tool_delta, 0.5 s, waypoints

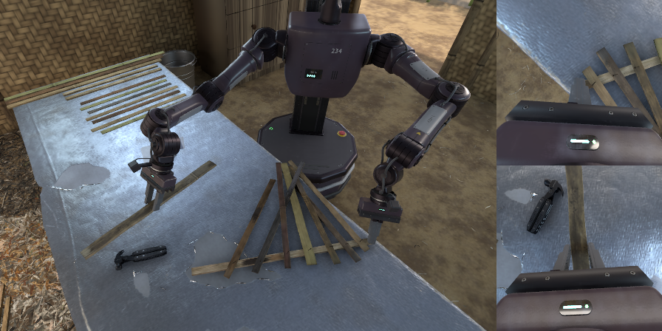R -304 757 581, -31 88 -35, -74 0 67, 33. L 371 803 480, -12 86 -49, -97 0 22, 0. Camera 827, 0 71 70, 100 0 0

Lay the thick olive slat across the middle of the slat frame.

R448315452499506533467 L498500503500500500501
